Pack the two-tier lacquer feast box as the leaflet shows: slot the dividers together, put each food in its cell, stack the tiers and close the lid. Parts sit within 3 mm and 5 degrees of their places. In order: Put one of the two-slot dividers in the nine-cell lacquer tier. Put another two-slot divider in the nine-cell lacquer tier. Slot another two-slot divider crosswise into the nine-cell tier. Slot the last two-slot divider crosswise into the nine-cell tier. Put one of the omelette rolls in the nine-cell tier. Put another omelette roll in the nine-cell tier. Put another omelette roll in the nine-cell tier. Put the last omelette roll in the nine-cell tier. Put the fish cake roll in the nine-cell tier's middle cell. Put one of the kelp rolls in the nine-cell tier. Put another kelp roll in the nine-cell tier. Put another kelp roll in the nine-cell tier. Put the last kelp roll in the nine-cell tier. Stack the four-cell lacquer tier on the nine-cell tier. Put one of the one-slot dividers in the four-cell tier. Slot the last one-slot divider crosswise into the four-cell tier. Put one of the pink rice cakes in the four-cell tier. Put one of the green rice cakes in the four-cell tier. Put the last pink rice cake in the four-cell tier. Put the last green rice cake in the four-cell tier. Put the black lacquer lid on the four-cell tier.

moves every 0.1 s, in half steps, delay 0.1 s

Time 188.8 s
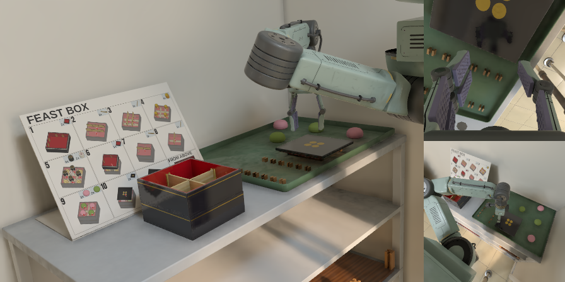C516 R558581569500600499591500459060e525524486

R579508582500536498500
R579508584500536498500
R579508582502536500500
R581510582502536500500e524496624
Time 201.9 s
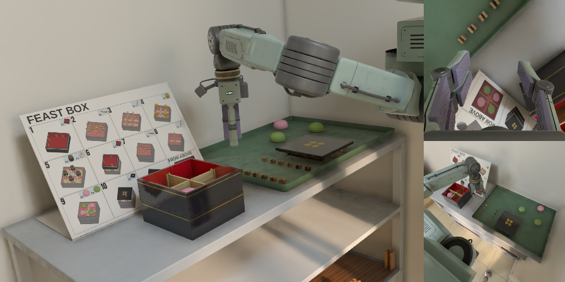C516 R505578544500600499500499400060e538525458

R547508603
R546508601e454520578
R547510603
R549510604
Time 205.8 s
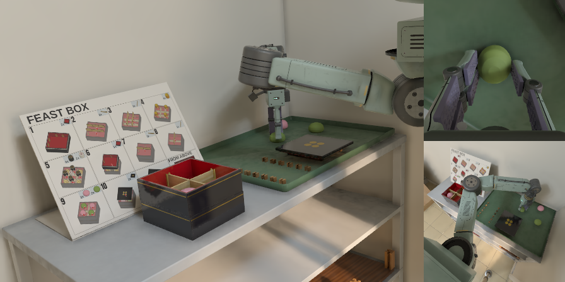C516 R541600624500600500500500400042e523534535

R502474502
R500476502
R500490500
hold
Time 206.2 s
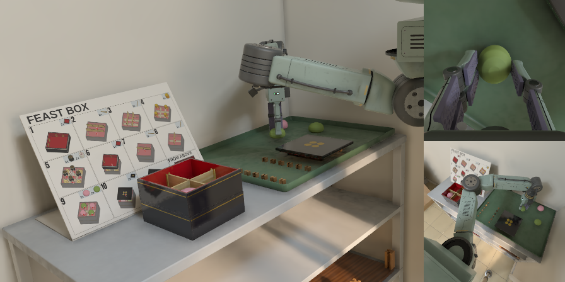C516 R542597624500600500500500400042e524533535

hold
R500478498500494500500
R498452496500486500500e508470495
R495428490500480500500e511456489
R492414481500476500500e504470482
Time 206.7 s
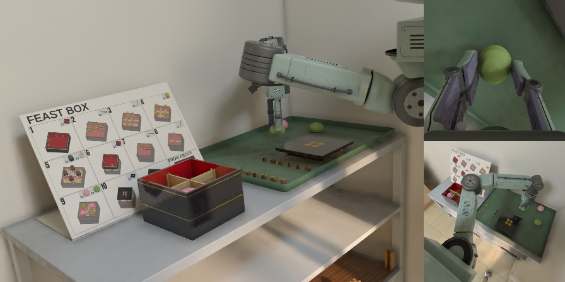C516 R541592624500600500505500400042e524530535

R487408465500472500500e497482468
R480410447500468500500e496476452
R472422426498466500500e498464430
R467442412498468500500e499466416
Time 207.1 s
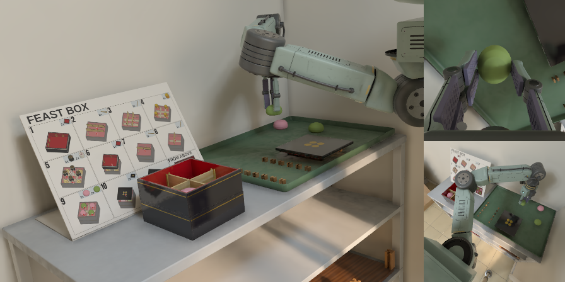C516 R539573617500600501525501403042e525524528

R462464403498468498500e498476404
R457480397498468498500e500486398
R457490393498468498500e503494393
R459498393498468500500e509498393
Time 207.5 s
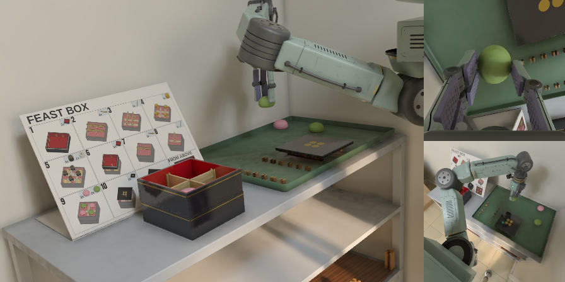C516 R531564597500600500547501412042e525518508

R459502391498468500500e515500392
R459500393500468500500e522502398
R457502393498468498500e526506402
R457500391498468498500e532506403
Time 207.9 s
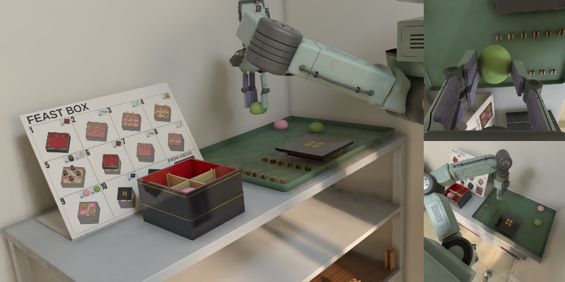C516 R523564575499600501566501425042e528518486

R459500393498468500500e537506411
R457500391498468500500e543506410
R457500391500468500500e543510418
R459500393500468498500e544510426
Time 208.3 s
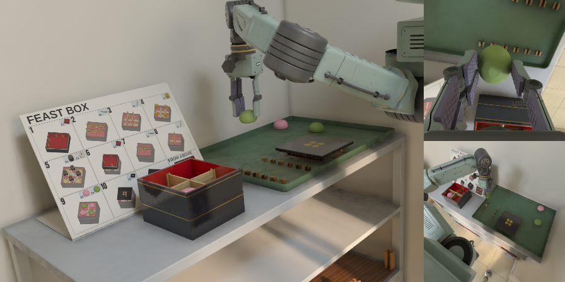C516 R514564552500600500582501442042e535520466

R459502395498468500500e547510432
R457500393498468500500e547508440
R457500393498468500500e548510444
R459502395498468500500e544510450
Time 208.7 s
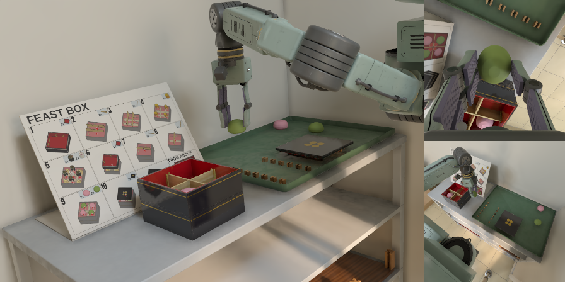C516 R505564530500600500593500463042e545522451

R459508395498468500500e545506456
R459514395500468500500e547496462
R464520409500472500500e540498471
R472526424498476500500
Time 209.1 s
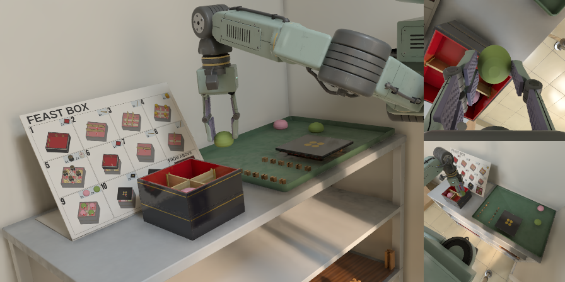C516 R497566508500600500599500485042e555524441

R480532451498480500500
R488534473498486500500
R495522488
hold
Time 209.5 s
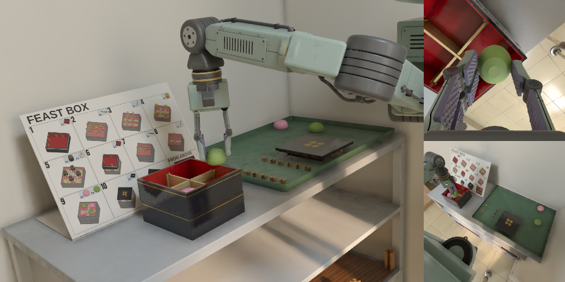C516 R492572496501600500600499500042e559526437

hold
hold
hold
R500518502502500502500
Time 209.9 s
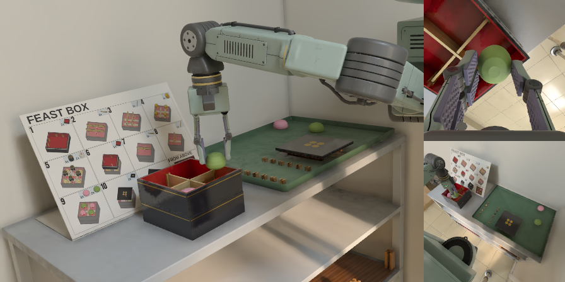C516 R492573496500600499600500501042e559527437

R500538502e503516492
R500552500e501520492
R500552500e499522492
R500546500e498522494
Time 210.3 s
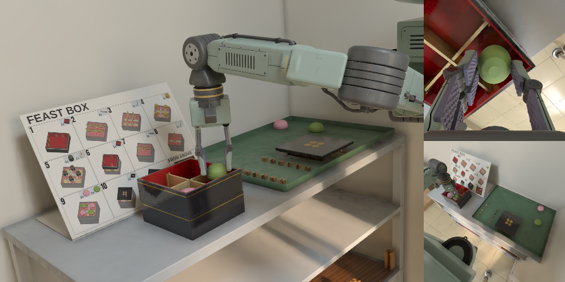C516 R492581496500600500600500501042e559530436

R500534500500498500507e500514496
R500520500
hold
hold
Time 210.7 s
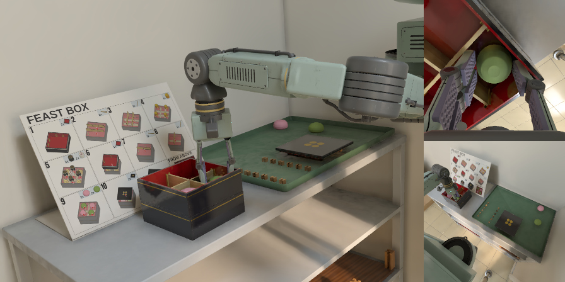C516 R492587496500600500600500501049e559533435

R500498500
R500490500
R500484500500500500484
R500488500
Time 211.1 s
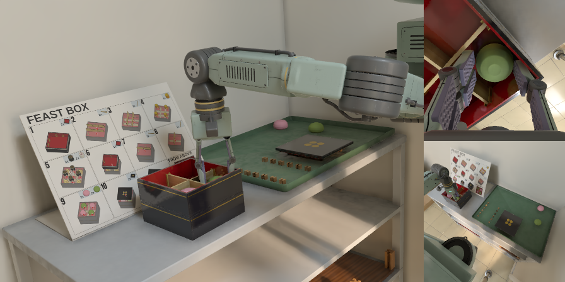C516 R492586496500600500600500501049e559533435

hold
hold
R500500502500500500495
hold
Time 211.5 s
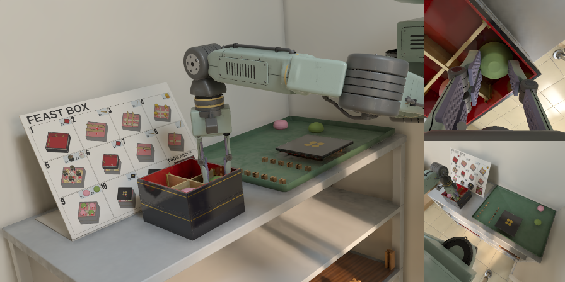C516 R492584496500600500600500501034e559532435

hold
R492502501
R486502499500500500504
R488502499
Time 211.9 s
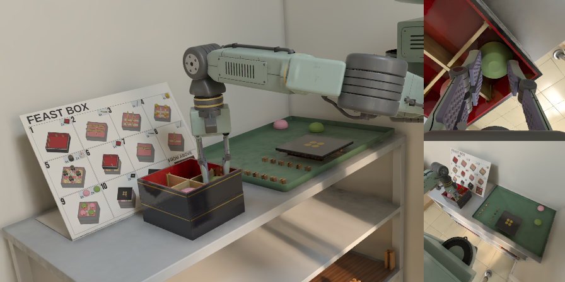C516 R491584496500600500600500501032e559532435

hold
hold
hold
hold
R498492500
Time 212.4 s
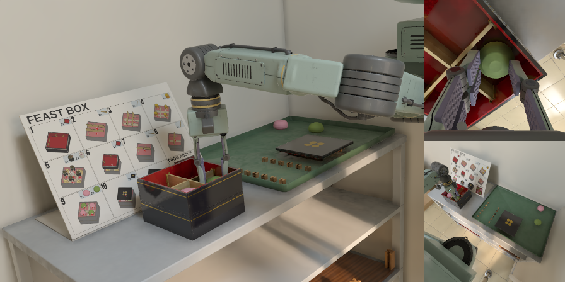C516 R490584496500600500600500501037e558532436

R498480500
R498468500
R502462506500500500523e500480506
R513462533500496500500e493472515
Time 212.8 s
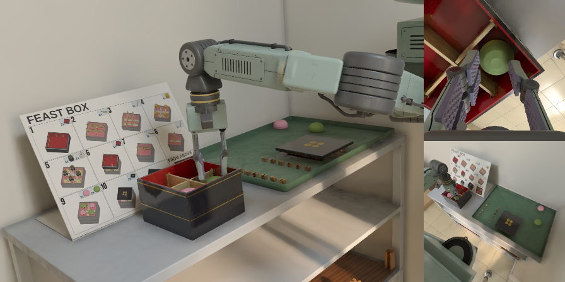C516 R490581496500600501600500501037e558531436

R523466564500492500500e486468523
R531480590500490500500e475470532
R536492597500488500500e469476537
R539500605500488500500e463478541
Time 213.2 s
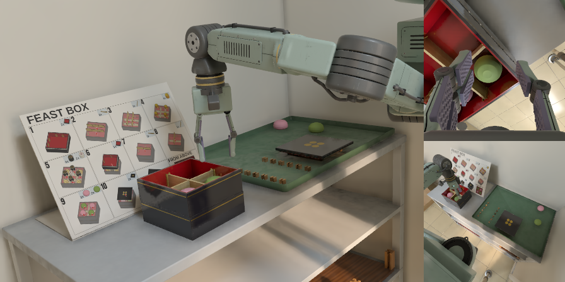C516 R494574507500600500600500506059e555525441

R539504603502488500500e453500542
R537506605502488500500e444516547
R537508605502488500500e446506555
R537510603502488500500e451494564
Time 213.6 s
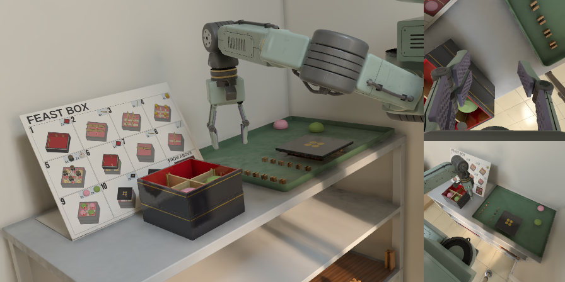C516 R502575529499600500599501515060e545524450

R539508605502488500500e445512567
R539508603502488500500e446516573
R539508607502488500500e452502580
R537508603500488500500e463484585
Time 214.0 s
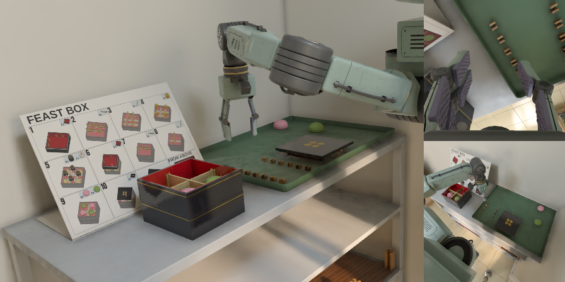C516 R510577551499600501597501524060e534525464

R539506605500488500500e458504594
R537508603502486500500e458520594
R537510605502488500500e468512595
R537508603502488500500
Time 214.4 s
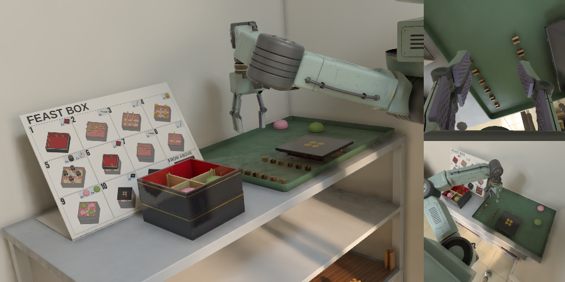C516 R518578573499600500594501533060e525525483

R539506603502488500500
R537506603502488500500e492496599
R537508603502488500500e500492600
R539508607502488502500e507494604
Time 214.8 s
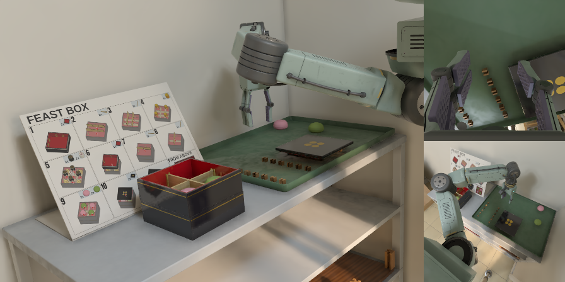C516 R525580595499600501591500541060e522525504

R539508605502488502500e511500603
R537508605502488502500e517504603
R537508603502488500500e523506602
R536508601502488500500e528508600
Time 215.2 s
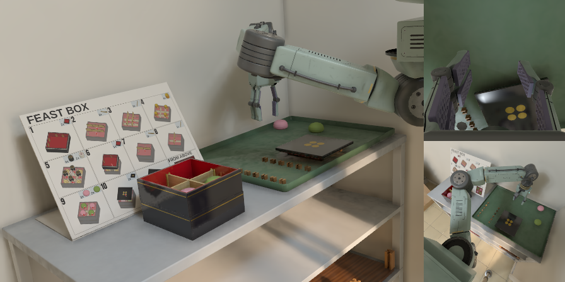C516 R533581617499600501587501549060e524524527

R537508605502488502500e534512600
R537510605502488502500e542514601
R537514603502488502500e548518598
R534516600502488502500e554520594
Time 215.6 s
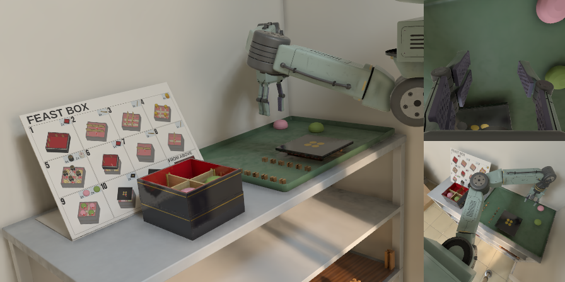C516 R541583639499600501582501557060e532527549

R534520598502488502500e560524591
R527530578502490500500e552524574
R519536557502492500500e538526551
R506534530
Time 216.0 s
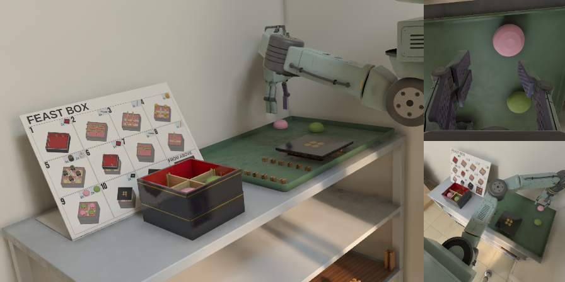C516 R549588658499600501577501563060e544532568

R501528510502498502500
R498518500
hold
R498500500
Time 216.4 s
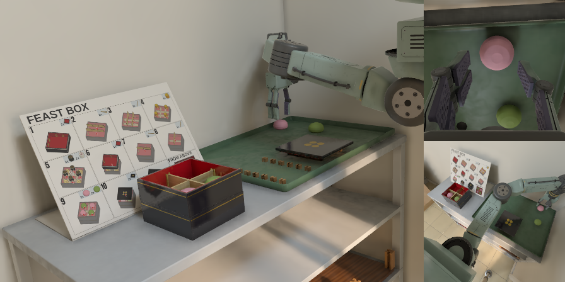C516 R550593662498600501576501565060e546535571

hold
R500502502
R499514508
R497528512500500500491
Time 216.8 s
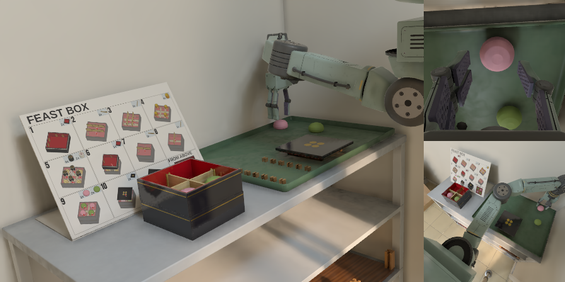C516 R550594663498600502576500565060e546535571

R497532510
R498528504
R500516500
hold
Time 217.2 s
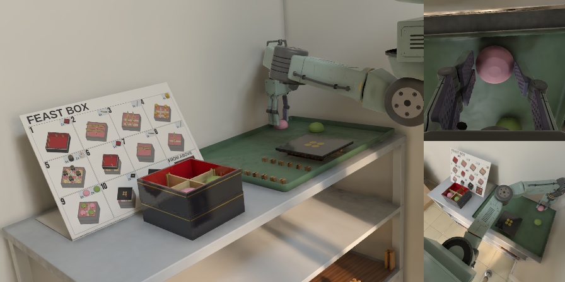C516 R549600664498600501576501565051e546539573

R500500500
R500500500502500500497
hold
hold
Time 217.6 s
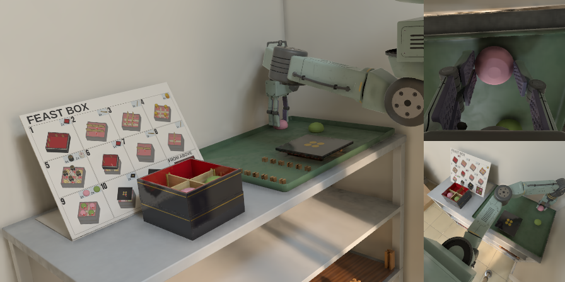C516 R549600664498600502576500565048e546539573

R500500500
R500500500498500500494
hold
hold
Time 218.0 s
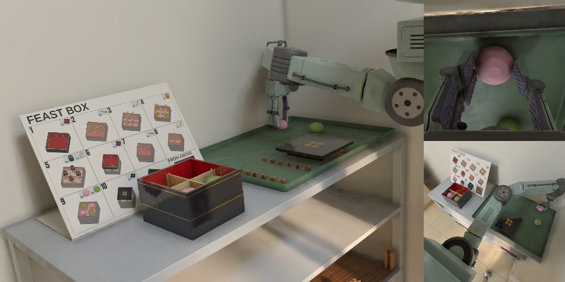C516 R549600664498600502576500565047e546539573

hold
R500500500500500500490
hold
R500502500500500500505
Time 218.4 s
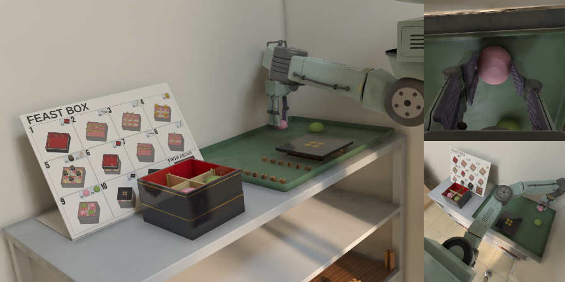C516 R549600664498600501576501565042e546539573

hold
R500502500500500500505
hold
hold
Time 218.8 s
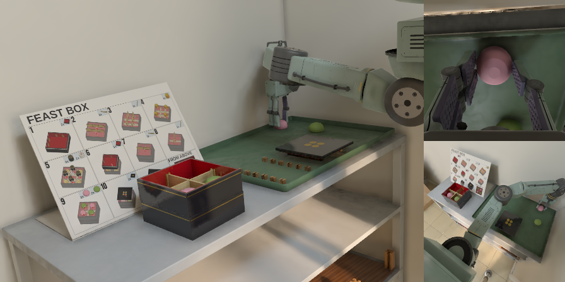C516 R549600664498600501576501565044e546540573

hold
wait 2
R500484500
R502472500
R502476500
